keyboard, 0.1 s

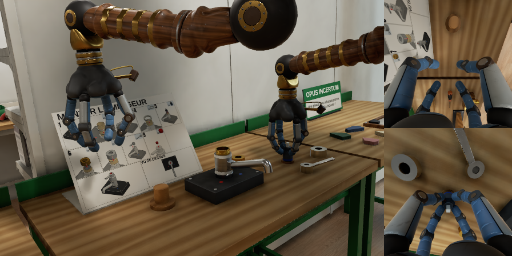R 310 377 1126, 0 100 0, -97 0 -23, 31, tips 0 -25 180, 26 0 180, 0 26 180, -25 0 180. L -237 208 788, 0 100 0, 99 0 -12, 65, tips 0 43 179, 43 0 178, 0 -42 179, -43 0 179. Base. Camera 427, -2 24 97, 100 7 0

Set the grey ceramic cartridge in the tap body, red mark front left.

R> x15 thumb 0 6 -3 index -8 0 -4 middle 0 -8 -4 ring 8 0 -4 L> x1
